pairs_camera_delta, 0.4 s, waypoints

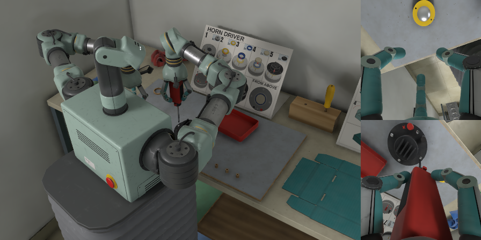R -14 -91 1623, 5 76 64, -89 -25 37, 41, tips 0 -28 144, 26 13 145, -25 13 145. L -188 -76 1719, 6 76 64, 88 27 -40, 60, tips 0 38 147, 33 -19 147, -33 -19 147. Base. Camera 1986, -5 -76 -64

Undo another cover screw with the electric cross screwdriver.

R: position x=+0 y=+3 z=+3 rotation rx=-0.1 ry=-0.3 rz=-0.5 grip=-14 thumb thumb_x=+0 thumb_y=+24 thumb_z=-12 index index_x=-33 index_y=-18 index_z=-21 middle middle_x=+34 middle_y=-18 middle_z=-21 | L: position x=+0 y=+1 z=+1 rotation rx=-0.2 ry=+0.0 rz=-0.2 grip=-1 thumb thumb_x=+0 thumb_y=+0 thumb_z=+0 index index_x=+0 index_y=+0 index_z=+0 middle middle_x=+0 middle_y=+0 middle_z=+0 | base forward=+0 left=+0 turn_left=-0.1
